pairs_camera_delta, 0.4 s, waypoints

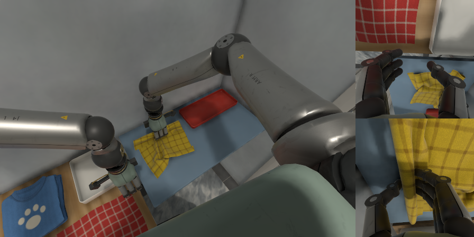R -96 77 808, 0 62 79, 52 67 -53, 20, tips 0 -33 145, 23 6 146, 0 6 146, -23 6 146. L -181 230 601, 0 61 79, -53 -68 51, 50, tips 0 35 145, 23 -33 147, 0 -33 146, -23 -33 147. Base. Head -23 52. Camera 706, 0 -61 -79

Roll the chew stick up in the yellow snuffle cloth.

R: position x=+0 y=+0 z=+0 rotation rx=+0.1 ry=+0.0 rz=+0.1 grip=+17 thumb thumb_x=+0 thumb_y=+5 thumb_z=+0 index index_x=+0 index_y=+22 index_z=+0 middle middle_x=+0 middle_y=+22 middle_z=+0 ring ring_x=+0 ring_y=+22 ring_z=+0 | L: position x=+0 y=+0 z=+0 grip=+1 thumb thumb_x=+0 thumb_y=+0 thumb_z=+1 index index_x=+0 index_y=+0 index_z=+0 middle middle_x=+0 middle_y=+0 middle_z=+0 ring ring_x=+0 ring_y=+0 ring_z=+0 | base forward=+0 left=+0 turn_left=+0.0
